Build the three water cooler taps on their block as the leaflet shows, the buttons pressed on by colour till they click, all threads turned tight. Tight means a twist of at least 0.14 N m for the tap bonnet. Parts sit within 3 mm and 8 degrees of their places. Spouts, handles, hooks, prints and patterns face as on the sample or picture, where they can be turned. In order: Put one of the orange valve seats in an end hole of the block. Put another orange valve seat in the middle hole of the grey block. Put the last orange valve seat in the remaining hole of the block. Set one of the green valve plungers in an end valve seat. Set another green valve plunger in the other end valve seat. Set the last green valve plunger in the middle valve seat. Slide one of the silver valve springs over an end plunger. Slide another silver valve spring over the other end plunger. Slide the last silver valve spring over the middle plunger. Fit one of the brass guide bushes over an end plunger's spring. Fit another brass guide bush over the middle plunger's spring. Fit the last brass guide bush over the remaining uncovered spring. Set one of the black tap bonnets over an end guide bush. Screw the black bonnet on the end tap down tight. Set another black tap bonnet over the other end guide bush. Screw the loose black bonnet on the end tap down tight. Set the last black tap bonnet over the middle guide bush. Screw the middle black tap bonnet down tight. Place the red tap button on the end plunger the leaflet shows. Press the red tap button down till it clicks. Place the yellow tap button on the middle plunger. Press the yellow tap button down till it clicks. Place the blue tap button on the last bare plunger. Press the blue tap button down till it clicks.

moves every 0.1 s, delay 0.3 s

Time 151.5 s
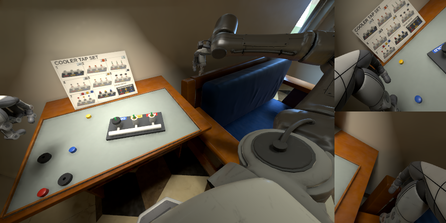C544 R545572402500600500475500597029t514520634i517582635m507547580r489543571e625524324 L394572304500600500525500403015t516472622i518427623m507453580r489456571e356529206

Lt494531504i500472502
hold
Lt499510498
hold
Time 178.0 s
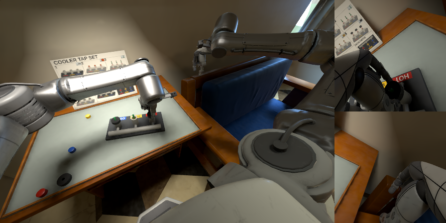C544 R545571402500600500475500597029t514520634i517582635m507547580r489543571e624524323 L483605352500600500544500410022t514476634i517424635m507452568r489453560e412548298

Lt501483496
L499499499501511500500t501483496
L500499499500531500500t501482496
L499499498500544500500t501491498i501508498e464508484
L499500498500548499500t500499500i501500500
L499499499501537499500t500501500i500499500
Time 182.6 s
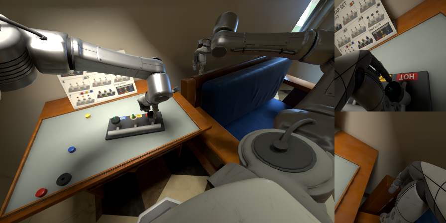C544 R545571402500600500475500597029t514520634i517582635m507547580r489543571e624524323 L482604353501600500575500434030t513482634i516418635m507453577r489457568e432516299

L500500498500451500500t501495500i500505500e522534509
L500500498500463500500t501495500i500505500e513533507
L499500498500482500500t500499500i500505500
L499500498500506500500t500497499i500504499e504494499
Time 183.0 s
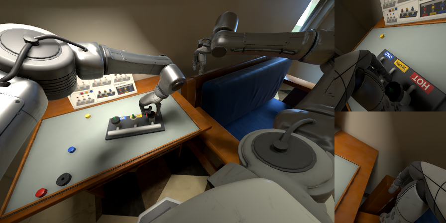C544 R545571402500600500475500597029t514520634i517582635m507547580r489543571e624524323 L482604352500600500600500503028t513480634i516419635m507453580r489457571e445525303

L500499498500531500500t501489498i501510498m500500498r500500498
L500499498500545500500t501482496i502515496m500500496r500500497
L499499499500549500500t501482496i502516496r500500497
L499499499500549500500t501483497i502517496m500500497r500500497
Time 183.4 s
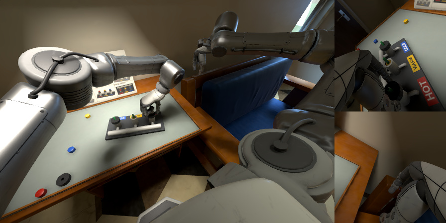C544 R545570402500600500475500597029t514520634i517582635m507547580r489543571e624524323 L482604352500600500595500531024t514478634i516423636m507453580r489457571e448530304

L499499499500548500500t501483496m500500497r500500497
L499498499500548499500t501483496m500500497r500500497
L499499499500549499500t501482496m500500497r500500497e463489489
L499499499501549499500t501482496m500500497r500499497
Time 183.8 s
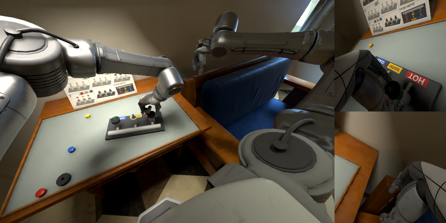C544 R545570402500600500475500597029t514520634i517582635m507547580r489543571e623524323 L482605352500600500592500462022t514476634i517424635m507453576r489457568e439520301

L499499499501549499500t501482496m500500497r500499497
L499499499500549499500t501491498i501508498m500500499r500500499
L499499499500549499500t500501500i500501500m500500502r500501502
L499499499501538499500i500499500
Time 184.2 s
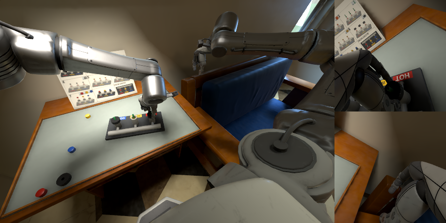C544 R545570402500600500475500597029t514520634i517582635m507547580r489543571e624524323 L483605353500600500543500410021t514476634i517424635m507453572r489456564e424514296

L499498500501518499500t500501500
L500499500500493499500t500501500
L500499499500470499500t500501500i500499500
L500499499500456500500t499503500i500497500e539488513
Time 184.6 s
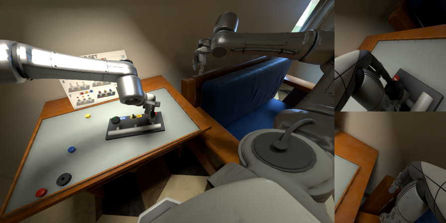C544 R545570402500600500475500597029t514520634i517582635m507547580r489543571e624524323 L483605352499600500477500403024t514478634i516423635m507453572r489457564e407518290

L499499499500451500500i500497500
L499499499500450501500i500497500m500500501r500500501
L499499499500450501500t500500501m500500504r500500504
L499499499501450501500t500499500m500500505r500500505
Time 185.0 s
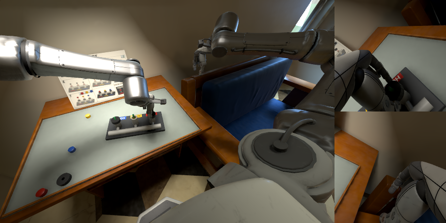C544 R545571402500600500475500597029t514520634i517582635m507547580r489543571e624524323 L483605353500600500511500401026t514479634i516421635m507453573r489457565e415515293

L499499498500450501500t500499500m500500505r500500504
L500499498500450501500r500500503
L500499498500451501500m500500502
L500500498500451501500t501496500i500503500
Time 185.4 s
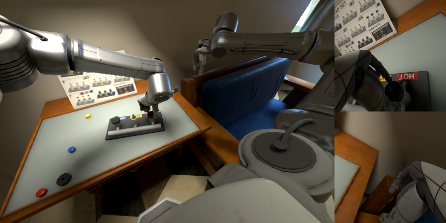C544 R545571402500600500475500597029t514520634i517582635m507547580r489543571e624524323 L482605353501600500575499434029t513481634i516418635m507453576r489457568e432517299

L500500498500451500500t501495500i500505500
L500499498500462500500e514530506
L499499498500483501500t500501500i500505500
Lt500497499i500503499
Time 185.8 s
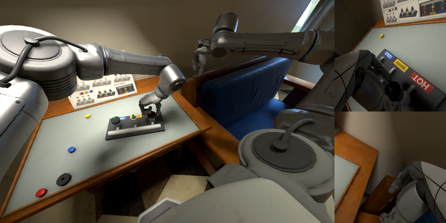C544 R545571402500600500475500597029t514520634i517582635m507547580r489543571e624524323 L482605352500600500600500503028t514480634i516419635m507453580r489457571e445525303

L499499498500500500500t501489498i501509498m500500498r500499498
Lt502482497i502514497m500500496r500500497
L500499499500511500500t502481496i502515497r500500497e502491498
L500499499500531500500t501481496m500500497r500500497e501470494
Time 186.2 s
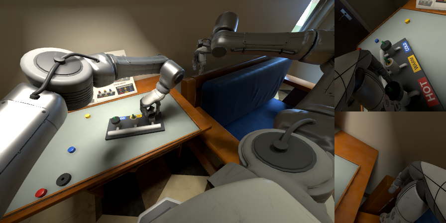C544 R545570402500600500475500597029t514520634i517582635m507547580r489543571e624524323 L482604352499600500593501537024t514479634i516423635m507453580r489457571e448532304

L499500499500544500500t501482496i501516496m500500497r500500497
L498500499500548500500t501483496m500500497r500500497
L498500499500549499500t501483496i502516496m500500497r500500497
L499500499500549499500t501483496m500500497r500499497
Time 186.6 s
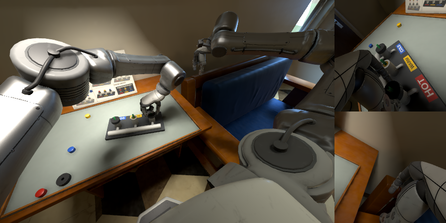C544 R545570402500600500475500597029t514520634i517582635m507547580r489543571e624524323 L483605352500600500599500516021t514476634i517424635m507453576r489457568e448526303

L499499499500549500500t501482496m500500497r500499497
L499499499501549500500t501482496m500500497
L499500499501548499500t501482496m500499498r500499498
L500500499500548499500t501482496m500499498
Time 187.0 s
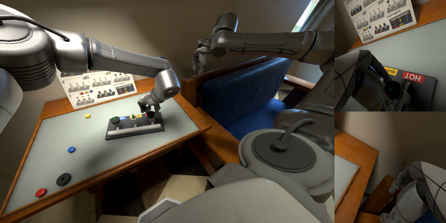C544 R545571402500600500475500597029t514520634i517582635m507547580r489543571e623524323 L482605352500600500584500446022t514477634i517425635m507453572r489456564e437515299

L500500499500549499500t501491499i501508499m500499500
L499500499500549499500t500501500i500501500m500501501r500501501
L499499499501537499500i500500499
L499499500501518499500t500501500i500500499
